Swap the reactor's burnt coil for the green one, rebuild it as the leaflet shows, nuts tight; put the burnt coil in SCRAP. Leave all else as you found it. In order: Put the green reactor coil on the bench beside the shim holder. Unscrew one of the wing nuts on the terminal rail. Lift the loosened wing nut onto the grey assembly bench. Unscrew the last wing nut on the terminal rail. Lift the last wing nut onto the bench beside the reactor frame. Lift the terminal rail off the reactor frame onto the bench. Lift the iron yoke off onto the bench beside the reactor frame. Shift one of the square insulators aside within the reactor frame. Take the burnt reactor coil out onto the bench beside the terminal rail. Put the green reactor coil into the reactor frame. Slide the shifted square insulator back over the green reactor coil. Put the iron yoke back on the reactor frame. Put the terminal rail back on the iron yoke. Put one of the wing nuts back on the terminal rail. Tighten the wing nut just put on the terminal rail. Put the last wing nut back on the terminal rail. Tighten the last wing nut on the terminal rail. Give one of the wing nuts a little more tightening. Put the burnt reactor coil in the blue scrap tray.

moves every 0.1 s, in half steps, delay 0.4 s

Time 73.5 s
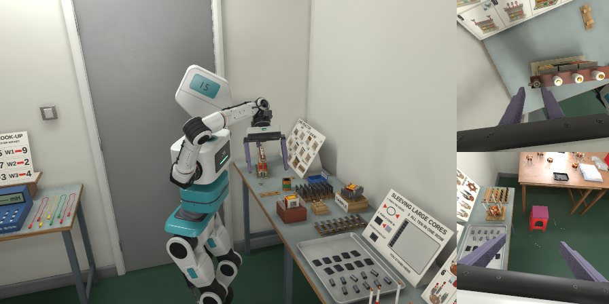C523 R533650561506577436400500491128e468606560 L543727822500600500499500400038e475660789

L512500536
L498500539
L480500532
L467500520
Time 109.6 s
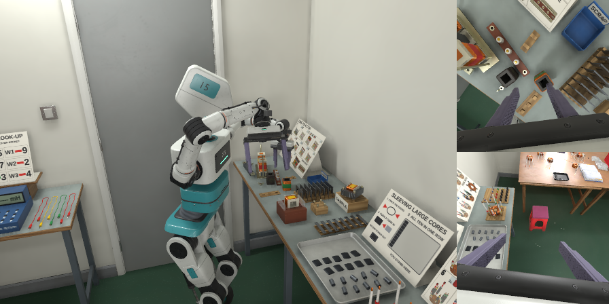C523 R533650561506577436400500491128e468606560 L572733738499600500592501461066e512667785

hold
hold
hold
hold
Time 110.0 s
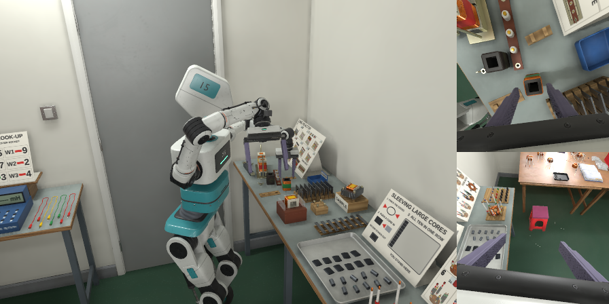C523 R533650561506577436400500491128e468606560 L577745733499600500600501497066e520672782

hold
L500522500
L500544500
L500552500
L500544500
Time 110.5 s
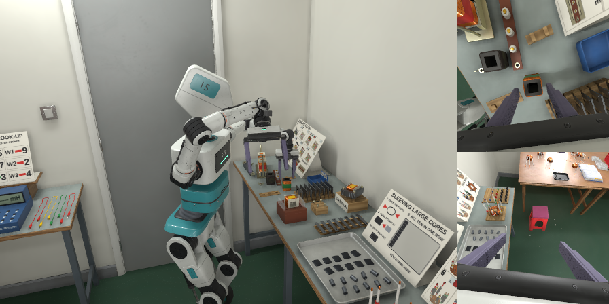C523 R533650561506577436400500491128e468606560 L577745733500600500600500498066e520673782

L500526500
hold
hold
L500500500500500500460
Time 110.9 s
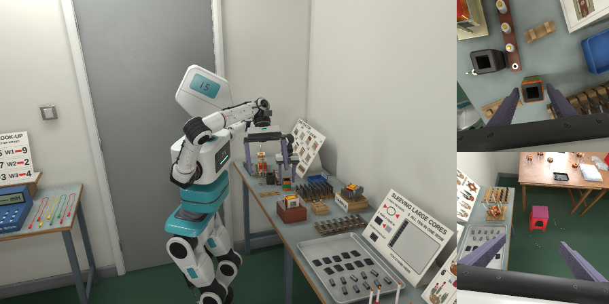C523 R533650561506577436400500491128e468606560 L577754733500600500600500498066e520674781

L500500500500500500460
L500500500500500500460
hold
L500500500500500500460
L500500500500500500490
L500500500500500500490
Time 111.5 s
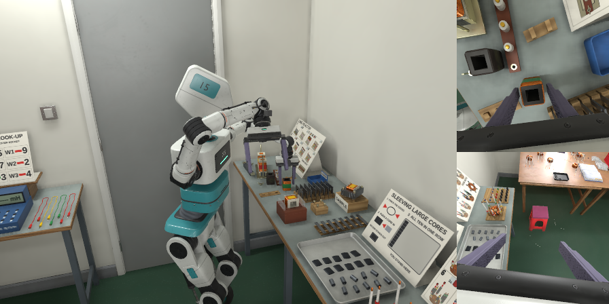C523 R533650561506577436400500491128e468606560 L578756733500600500600500498065e521675781

L500500500500500500490
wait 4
L499474503
L497448508
L491420521
L481406538
L473410556
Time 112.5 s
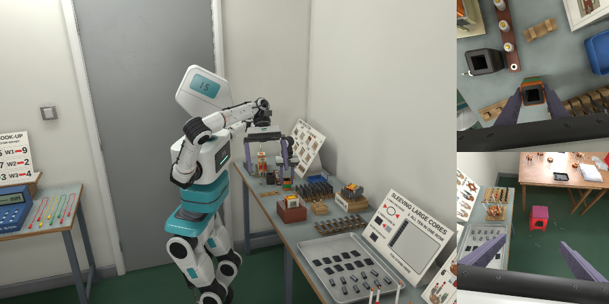C523 R533650561506577436400500491128e468606560 L577756733500600500600500498049e521675781

L466424567
L464436577e431472521
L461444582e427474516
L460448583
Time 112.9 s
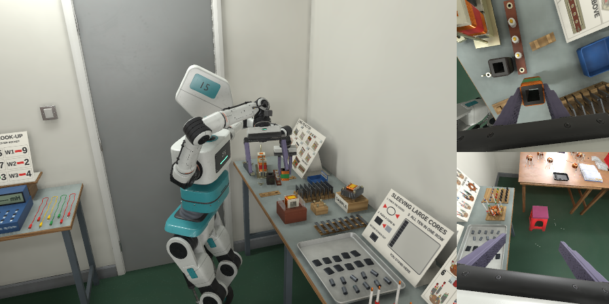C523 R533650561506577436400500491128e468606560 L574739740500600500600500498049e515670784

L456448584
L460448583
L460448585
L458448585
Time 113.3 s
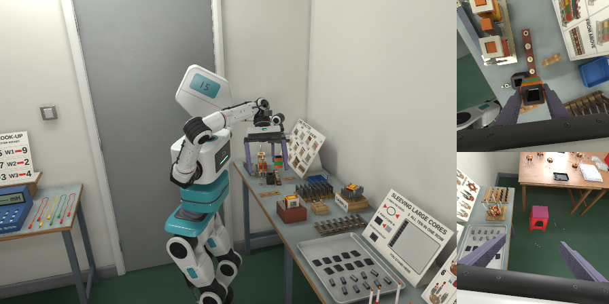C523 R533650561506577436400500491128e468606560 L566726756500600499600500498049e500662788

L458452585
L458470583e457494495
L461494580e462500496
L469532564503498501500e469506497
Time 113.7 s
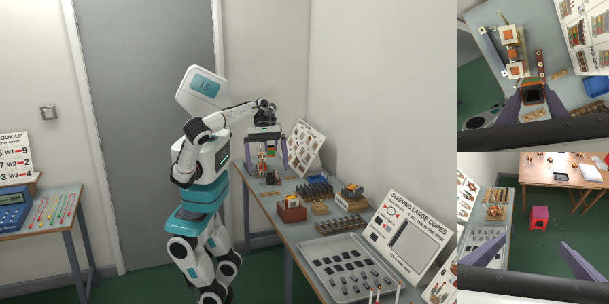C523 R533650561506577436400500491128e468606560 L557715775500600499600500498049e485657789

L478560543
L488564524
L495550509
L498524501500500500500
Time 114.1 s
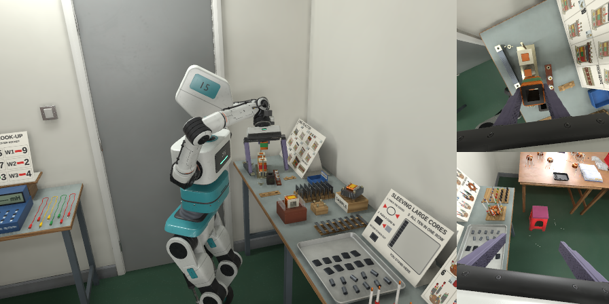C523 R533650561506577436400500491128e468606560 L548712793500600499600500498049e475655788

hold
hold
hold
hold
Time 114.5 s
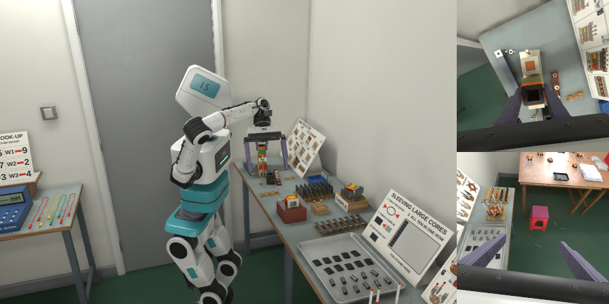C523 R533650561506577436400500491128e468606560 L546725797500600500600500499049e471656787

L501504497
L501510497
L501510497
L500508500500498500500
L500508500
L500512500
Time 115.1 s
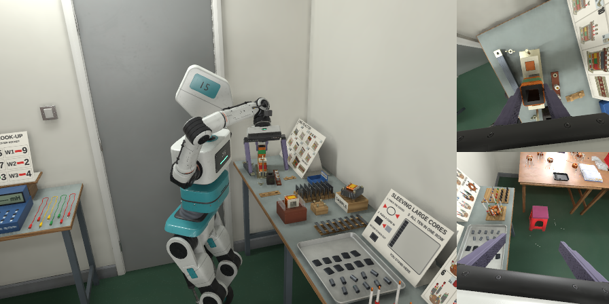C523 R533650561506577436400500491128e468606560 L546726797500600500600500499049e471657787

L499522498
L499534498
L500542500
L500546500
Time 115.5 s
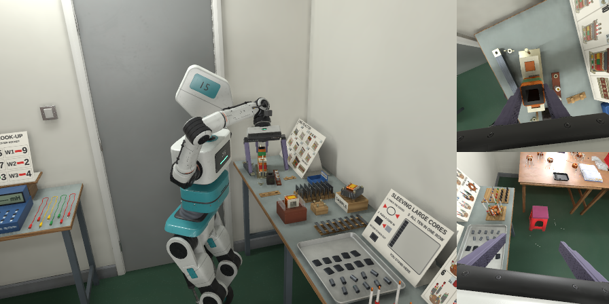C523 R533650561506577436400500491128e468606560 L546729797500600500600500500049e472657788

L500542500
L499534498
L499522498
L500512500
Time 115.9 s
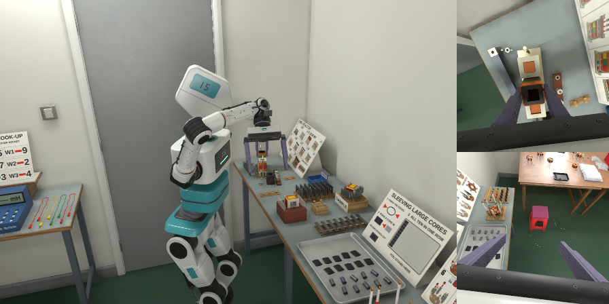C523 R533650561506577436400500491128e468606560 L546737797500600500600500500049e473658788

L500502500
hold
hold
L500502500500500500515
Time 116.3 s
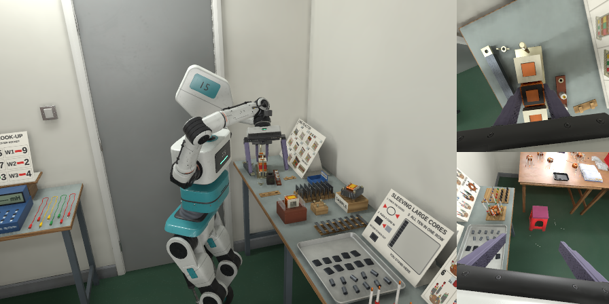C523 R533650561506577436400500491128e468606560 L546746797500600500600500500049e474658788

L500502500500500500514
hold
hold
hold
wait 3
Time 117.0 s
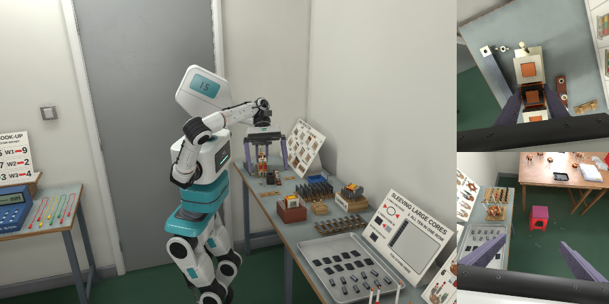C523 R533650561506577436400500491128e468606560 L546746797500600500600500500054e474658788

L500470500e491502499
L500436500e484500498
L499414498
L497406493
L499414481
L498432468
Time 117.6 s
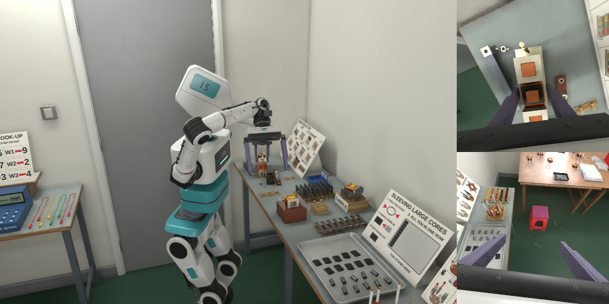C523 R533650561506577436400500491128e468606560 L546744797500600500600500500063e474659788

L498482451
L499530442500502500500
L499556455
L499556477e505510502
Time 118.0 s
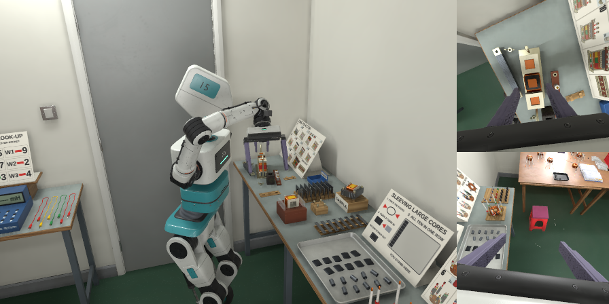C523 R533650561506577436400500491128e468606560 L546725795500600500600500499063e471656787

L500536489
hold
hold
hold
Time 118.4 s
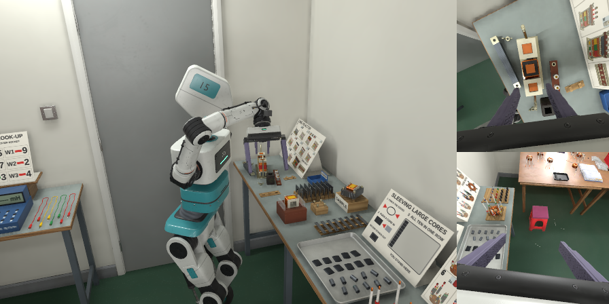C523 R533650561506577436400500491128e468606560 L546728785500600501600500499063e471656787

L501518502
L499532503
L500524500
hold
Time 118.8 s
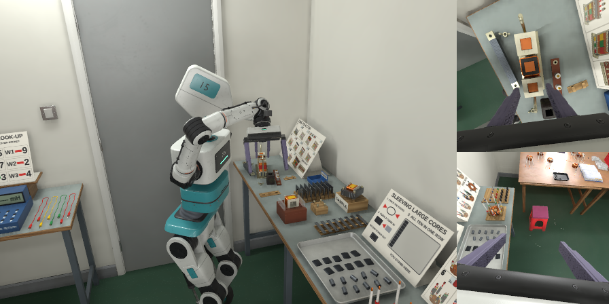C523 R533650561506577436400500491128e468606560 L546732783500600500600500499063e471657787

hold
L498500501500500500460
L498500501500500500460
L500500500500500500460
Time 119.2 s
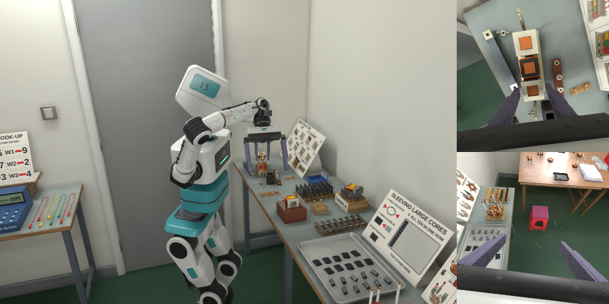C523 R533650561506577436400500491128e468606560 L546737783500600500600500499063e472657788

hold
L500500500500500500460
L500500500500500500490
L500500500500500500490
L500500500500500500490
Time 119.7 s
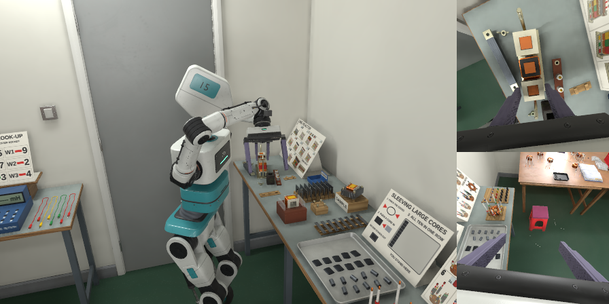C523 R533650561506577436400500491128e468606560 L546737783500600500600500499050e471657788

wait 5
L500496500
L500492500
L500488500
L501488502
L500492506
L500494515
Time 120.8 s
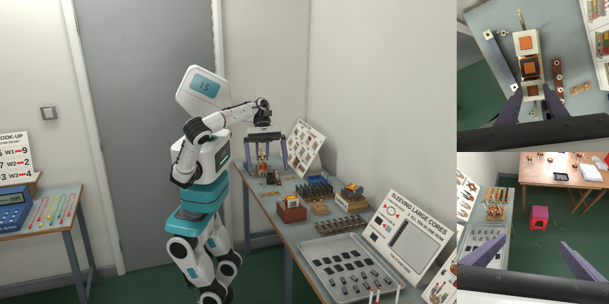C523 R533650561506577436400500491128e468606560 L546736783500600500600500499049e471657788

L501496536
L502500555
L501504556
L501504545e505510502
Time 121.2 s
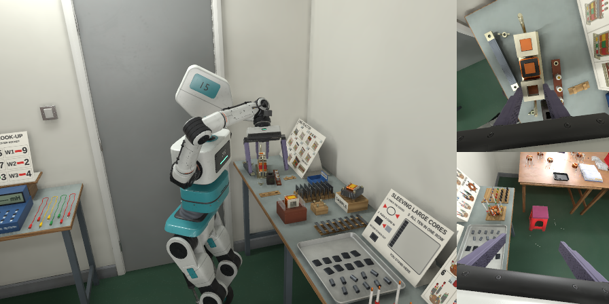C523 R533650561506577436400500491128e468606560 L546734784500600500600500499049e471657787

L501502525
L501500508
hold
hold
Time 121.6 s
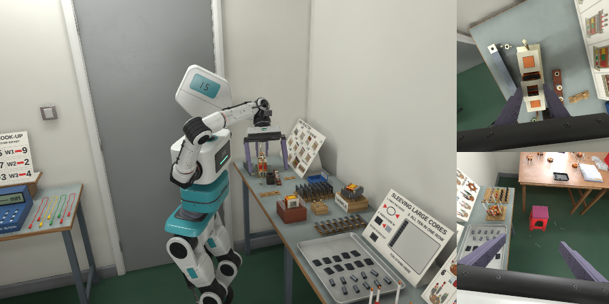C523 R533650561506577436400500491128e468606560 L546734795500600499600500499049e472657787

L500504500
L500510500
L502512499
L500512500
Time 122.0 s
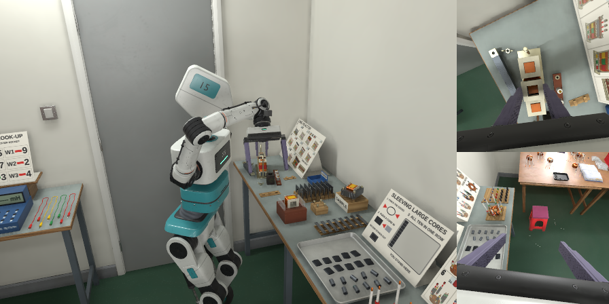C523 R533650561506577436400500491128e468606560 L546734797500600500600500499049e472658788

L500512500
L500510500
L500506500
hold
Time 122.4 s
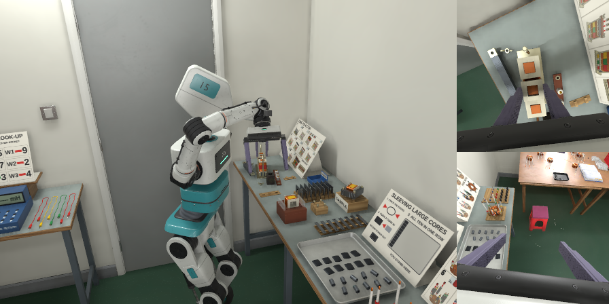C523 R533650561506577436400500491128e468606560 L546736797500600500600500499049e472658788

hold
L499500498500500500514
hold
L500500500
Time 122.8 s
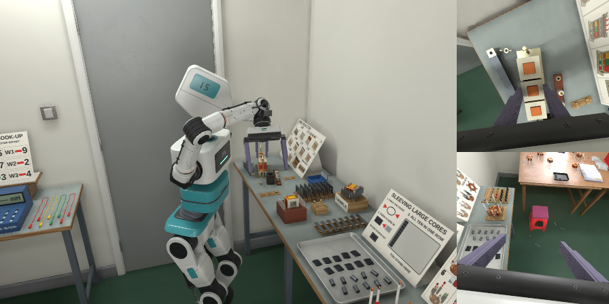C523 R533650561506577436400500491128e468606560 L546738797500600500600500499049e472658788

hold
hold
hold
hold
hold
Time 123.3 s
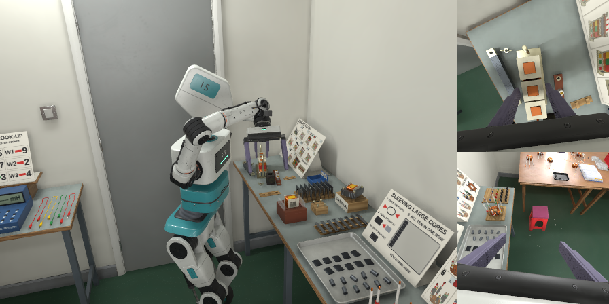C523 R533650561506577436400500491128e468606560 L546738797500600500600500499063e472658788

L500468500
L496436501500498500496
L481422506500494500500
L462430508500488500488
L443474514500480500500e452494487
L429524517499476503494e442504484
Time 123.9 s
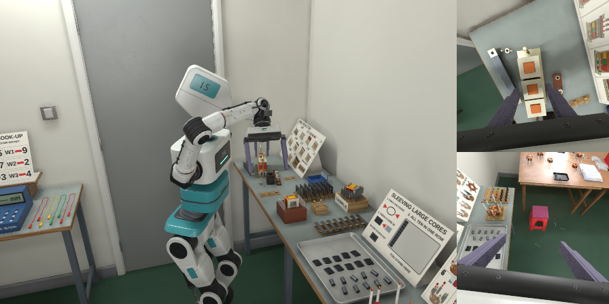C523 R533650561506577436400500491128e468606560 L546734797500600500600500499063e472658788

L431562516498478501500
L441582515500480500500
L457594511500486500500
L471598507500492500500
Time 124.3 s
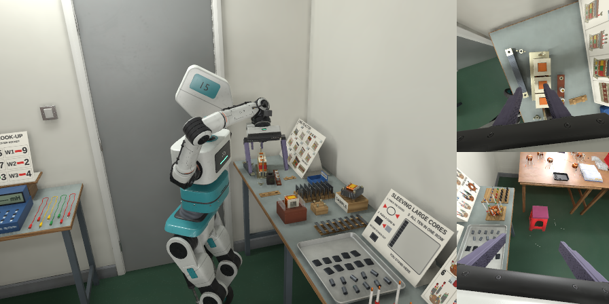C523 R533650561506577436400500491128e468606560 L536724799500600500599500510045e464655785

L484588504500494500500e504524505
L494570500500496500497e507522506
L497538499e506514504
L500512500
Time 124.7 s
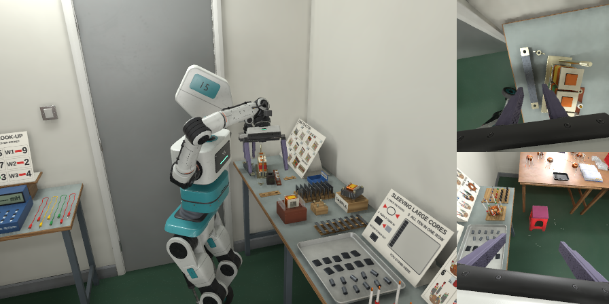C523 R533650561506577436400500491128e468606560 L525742802500600500597500523045e455657782

hold
hold
hold
hold
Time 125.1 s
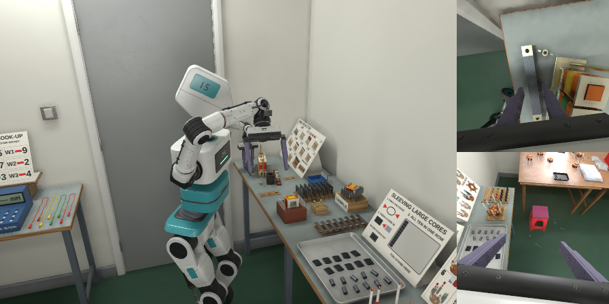C523 R533650561506577436400500491128e468606560 L523755802500600499597500525042e455661783

L498518501
L498536501500502500500
L500540500
L501534502
L500520500
hold
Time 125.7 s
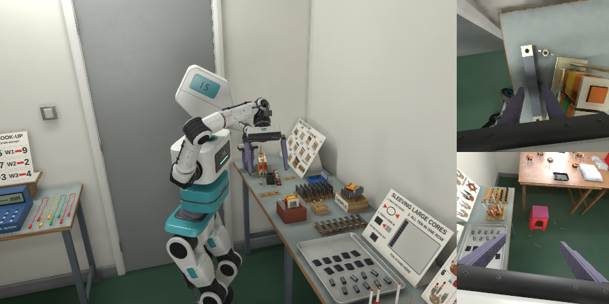C523 R533650561506577436400500491128e468606560 L523758802500600500597500525042e456662784

L500500500
L500500500500500500460
L500500500500500500460
L500500500500500500460
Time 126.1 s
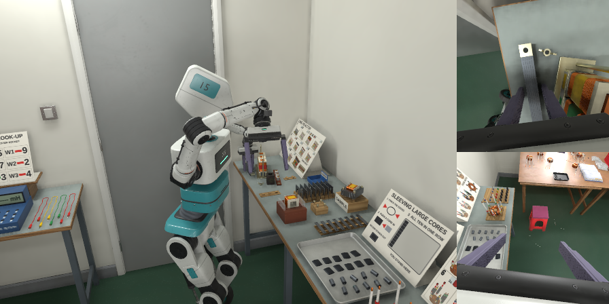C523 R533650561506577436400500491128e468606560 L523763802500600500597500524042e458664785

hold
hold
L500500500500500500472
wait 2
L500476500
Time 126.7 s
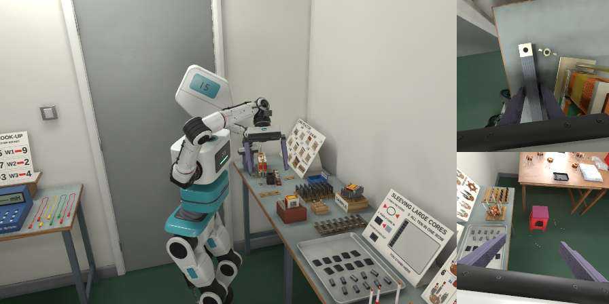C523 R533650561506577436400500491128e468606560 L523763802500600500597500524028e458664785

L502448499
L510418498502502499500e486482493
L516398496502504499500e486482493
L523394493500508500500
L531400492500512500500
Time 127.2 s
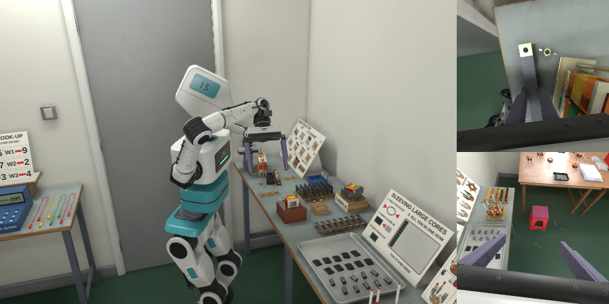C523 R533650561506577436400500491128e468606560 L523762802500600499597500524025e457663784

L543406489500514500500
L551410488500516500500
L557418486500518500500
L559430485500518500500e551500514
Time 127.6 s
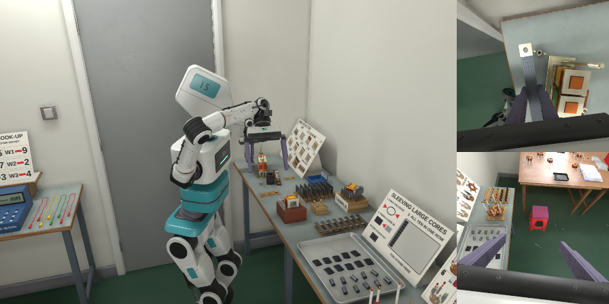C523 R533650561506577436400500491128e468606560 L526743802500600500598500521025e455659783

L551460486500516500500
L539490489501514497500
L521518494
L509530496500502500500
